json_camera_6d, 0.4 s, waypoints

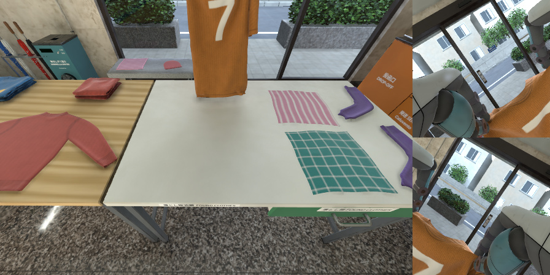R 146 -512 498, -11 21 97, -17 -97 19, 0, tips 20 46 153, 27 64 154, 7 62 154. L -49 -510 503, 10 22 97, -19 96 -20, 0, tips 21 -45 153, 30 -61 154, 5 -59 154. Base. Head 0 48. Camera 1275, 0 -67 -74
{"right": {"position": [0.146, -0.512, 0.498], "rotation": [-0.978, 0.149, -0.144, -0.175, -0.967, 0.186], "gripper": 0.000, "thumb": [0.020, 0.046, 0.153], "index": [0.027, 0.064, 0.154], "middle": [0.007, 0.062, 0.154]}, "left": {"position": [-0.049, -0.510, 0.503], "rotation": [0.977, 0.162, -0.141, -0.189, 0.961, -0.202], "gripper": 0.000, "thumb": [0.021, -0.045, 0.153], "index": [0.030, -0.061, 0.154], "middle": [0.005, -0.059, 0.154]}, "base": [0.000, 0.000, 0.000], "head": [0.003, 0.838]}

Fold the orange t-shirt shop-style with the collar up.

{"right": {"position": [0.146, -0.572, 0.507], "rotation": [-0.978, 0.153, -0.144, -0.171, -0.978, 0.121], "gripper": 0.000, "thumb": [0.025, 0.077, 0.139], "index": [0.029, 0.043, 0.145], "middle": [0.007, 0.052, 0.149]}, "left": {"position": [-0.049, -0.570, 0.513], "rotation": [0.977, 0.161, -0.140, -0.179, 0.975, -0.131], "gripper": 0.000, "thumb": [0.025, -0.078, 0.139], "index": [0.028, -0.039, 0.144], "middle": [0.007, -0.050, 0.149]}, "base": [0.000, 0.000, 0.000], "head": [0.003, 0.838]}
